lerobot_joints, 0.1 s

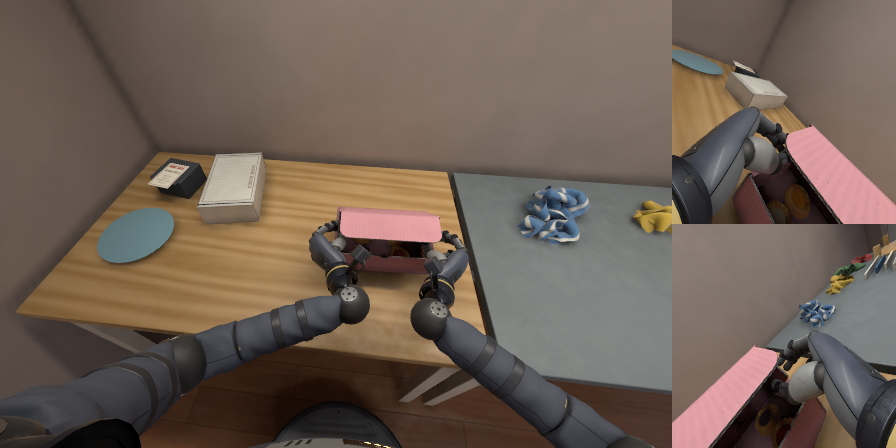R joints 7 34 -47 114 -51 -76 156, 530 -214 130, 92 22 -33, 28 -95 14, 21, tips 15 28 124, 24 65 125, 6 65 125, -10 41 66, -21 39 59. L joints 26 12 -70 96 -51 -89 158, 556 24 128, 90 -29 -32, -35 -93 -13, 0, tips 15 -37 124, 23 -52 126, 6 -49 125, -10 -43 56, -22 -41 51. Torso joints 748. Base. Head 3 50. Camera 127 5 655, 64 3 -77, 5 -100 0
{"right_j1.pos": 6.7, "right_j2.pos": 33.8, "right_j3.pos": -46.5, "right_j4.pos": 114.3, "right_j5.pos": -50.7, "right_j6.pos": -75.9, "right_j7.pos": 156.2, "right_grip.pos": 22, "right_thumb_x.pos": 15.2, "right_thumb_y.pos": 28.5, "right_thumb_z.pos": 124.3, "right_index_x.pos": 23.8, "right_index_y.pos": 64.7, "right_index_z.pos": 125.1, "right_middle_x.pos": 6.3, "right_middle_y.pos": 64.6, "right_middle_z.pos": 125.2, "right_ring_x.pos": -9.8, "right_ring_y.pos": 40.7, "right_ring_z.pos": 65.7, "right_little_x.pos": -21.2, "right_little_y.pos": 39.5, "right_little_z.pos": 59.1, "left_j1.pos": 26.3, "left_j2.pos": 11.7, "left_j3.pos": -69.5, "left_j4.pos": 95.6, "left_j5.pos": -51.1, "left_j6.pos": -89.3, "left_j7.pos": 158.1, "left_grip.pos": 0, "left_thumb_x.pos": 15.0, "left_thumb_y.pos": -37.0, "left_thumb_z.pos": 124.1, "left_index_x.pos": 23.2, "left_index_y.pos": -52.1, "left_index_z.pos": 125.9, "left_middle_x.pos": 5.6, "left_middle_y.pos": -49.4, "left_middle_z.pos": 125.1, "left_ring_x.pos": -9.8, "left_ring_y.pos": -43.0, "left_ring_z.pos": 55.9, "left_little_x.pos": -21.8, "left_little_y.pos": -41.5, "left_little_z.pos": 51.3, "t1.pos": 748.0, "forward.pos": 0.0, "left.pos": 0.0, "turn_left.pos": 0.0, "pan.pos": 3.0, "tilt.pos": 50.1}

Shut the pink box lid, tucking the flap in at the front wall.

{"right_j1.pos": 3.6, "right_j2.pos": 39.4, "right_j3.pos": -45.0, "right_j4.pos": 119.6, "right_j5.pos": -49.0, "right_j6.pos": -76.3, "right_j7.pos": 156.6, "right_grip.pos": 22, "right_thumb_x.pos": 15.5, "right_thumb_y.pos": 28.1, "right_thumb_z.pos": 124.3, "right_index_x.pos": 23.8, "right_index_y.pos": 64.6, "right_index_z.pos": 125.1, "right_middle_x.pos": 6.3, "right_middle_y.pos": 64.6, "right_middle_z.pos": 124.8, "right_ring_x.pos": -9.8, "right_ring_y.pos": 40.8, "right_ring_z.pos": 65.9, "right_little_x.pos": -20.9, "right_little_y.pos": 39.5, "right_little_z.pos": 59.2, "left_j1.pos": 26.4, "left_j2.pos": 11.7, "left_j3.pos": -69.6, "left_j4.pos": 95.4, "left_j5.pos": -50.7, "left_j6.pos": -89.0, "left_j7.pos": 157.7, "left_grip.pos": 1, "left_thumb_x.pos": 12.5, "left_thumb_y.pos": -56.2, "left_thumb_z.pos": 116.2, "left_index_x.pos": 19.9, "left_index_y.pos": -38.8, "left_index_z.pos": 120.1, "left_middle_x.pos": 5.3, "left_middle_y.pos": -44.6, "left_middle_z.pos": 122.8, "left_ring_x.pos": -9.9, "left_ring_y.pos": -42.4, "left_ring_z.pos": 56.0, "left_little_x.pos": -21.4, "left_little_y.pos": -41.5, "left_little_z.pos": 51.3, "t1.pos": 748.0, "forward.pos": 0.2, "left.pos": 0.0, "turn_left.pos": 0.0, "pan.pos": 3.0, "tilt.pos": 50.1}
